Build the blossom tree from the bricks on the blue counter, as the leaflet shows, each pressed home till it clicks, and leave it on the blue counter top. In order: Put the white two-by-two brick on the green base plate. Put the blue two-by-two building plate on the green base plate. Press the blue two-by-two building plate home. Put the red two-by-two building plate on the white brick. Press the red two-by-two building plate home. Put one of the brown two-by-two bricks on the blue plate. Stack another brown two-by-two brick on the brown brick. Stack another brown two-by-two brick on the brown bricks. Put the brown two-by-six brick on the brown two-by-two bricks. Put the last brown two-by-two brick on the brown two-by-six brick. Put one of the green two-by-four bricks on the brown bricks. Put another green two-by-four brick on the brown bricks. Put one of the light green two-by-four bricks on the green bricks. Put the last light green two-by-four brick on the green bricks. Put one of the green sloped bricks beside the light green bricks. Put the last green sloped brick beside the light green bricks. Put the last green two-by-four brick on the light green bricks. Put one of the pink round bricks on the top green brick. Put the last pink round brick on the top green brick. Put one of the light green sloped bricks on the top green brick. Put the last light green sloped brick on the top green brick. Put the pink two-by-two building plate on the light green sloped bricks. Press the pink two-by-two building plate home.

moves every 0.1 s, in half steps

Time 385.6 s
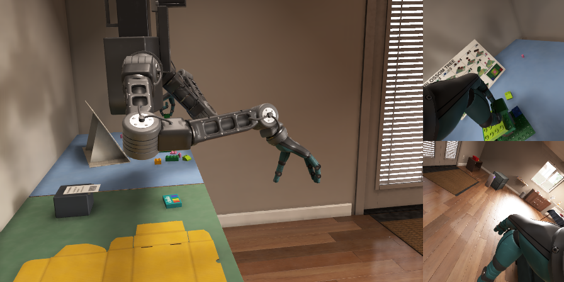C514 R562606546499600500600501506096t515488623i521606624m504606625r487607622e456560506 L434596799499600500600501502015t515474624i515433625m506455563r490457556e488585721

hold
hold
L499506503488500500500e513484513
L500514504475500501500e525466529
L501520509463500501500e532450546
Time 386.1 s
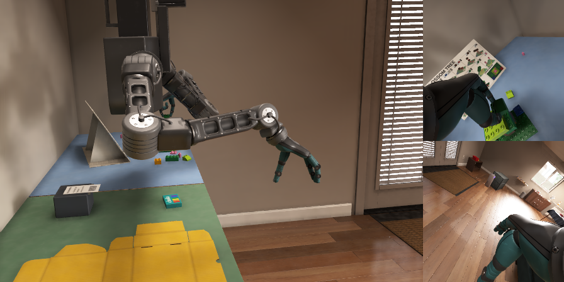C514 R562606546499600500600501506096t515488623i521606624m504606625r487607622e456560506 L434597799499600495600501502015t515474624i515433625m506455563r490457556e491582724

L500524507461500501500e533444550
L499528505471500502500e526454536
L501530502487500501500e516476514
L502520499
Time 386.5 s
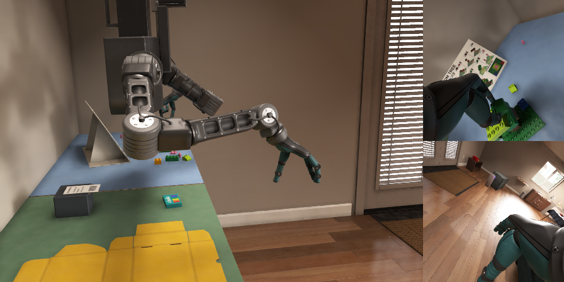C514 R562606546499600500600501506096t515488623i521606624m504606625r487607622e456560506 L434603800499596472600502502015t515474624i515433625m506455563r490457556e496573731

L499510498500500500500
L500500500
hold
Lt500486496i503514496m500499500
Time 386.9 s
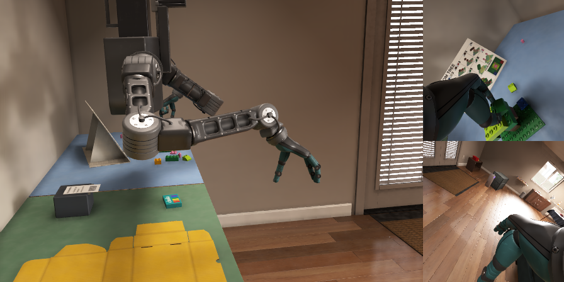C514 R562606546499600500600501506096t515488623i521606624m504606625r487607622e456560506 L434604799499596472600502502015t515474624i515433625m506455563r490457556e496574731

hold
hold
L500508500501500497500
L500516500
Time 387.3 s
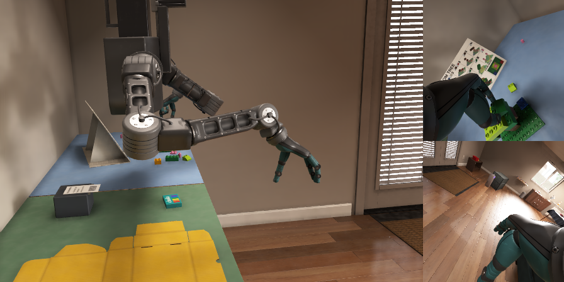C514 R562606546499600500600501506096t515488623i521606624m504606625r487607622e456560506 L434604799499596472600502502016t514474624i516433625m506455563r490457556e496574731

L501522497
L501524497499502498500
L498520497
L495514496500500500500t503485496
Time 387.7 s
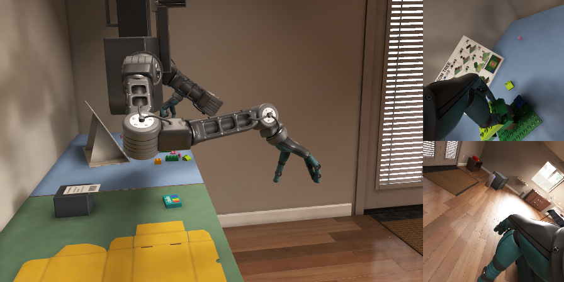C514 R562606546499600500600501506096t515488623i521606624m504606625r487607622e456560506 L434609799500596472600500501016t513474624i516433625m506455563r490457556e496575730

L495510496
L497510495
L498506497
hold
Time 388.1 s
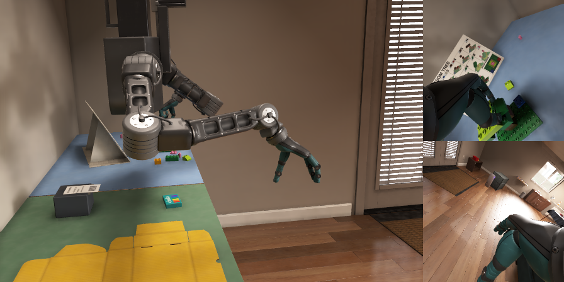C514 R562606546499600500600501506096t515488623i521606624m504606625r487607622e456560506 L434610798500596472600500502016t515474624i516433625m506455563r490457556e495575729

hold
hold
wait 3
L499504498500496500500
L498502497500490500500
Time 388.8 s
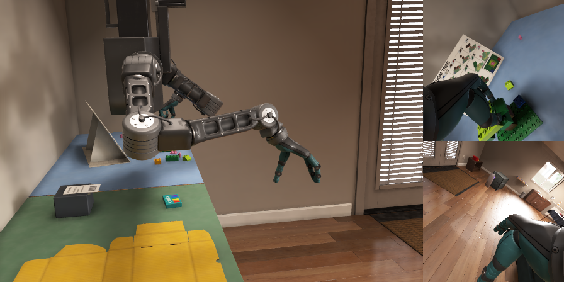C514 R562606546499600500600501506096t515488623i521606624m504606625r487607622e456560506 L434610798500596472600500502016t515475624i516433625m506455563r490457556e495575729

L496502498
hold
hold
hold
L502502499
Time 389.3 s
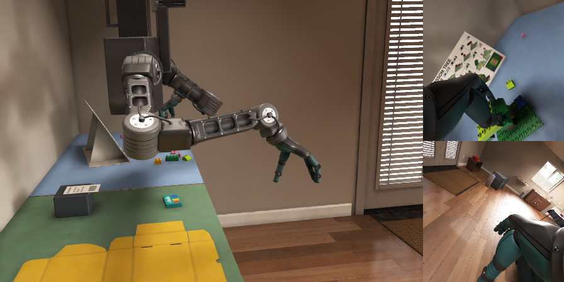C514 R562606546499600500600501506096t515488623i521606624m504606625r487607622e456560506 L433610798501596472600500506016t515474624i516433625m506455563r490457556e495575730

hold
hold
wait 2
L502504499t502482495i501517495
L501506497t503481495
